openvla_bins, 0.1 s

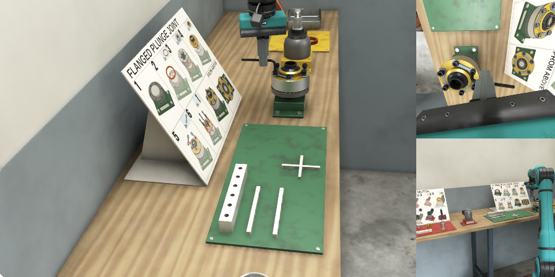R 141 -199 1245, 8 85 52, -100 6 5, 0. Camera 1427, -8 -85 -51

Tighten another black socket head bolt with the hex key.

138 125 131 127 124 125 0
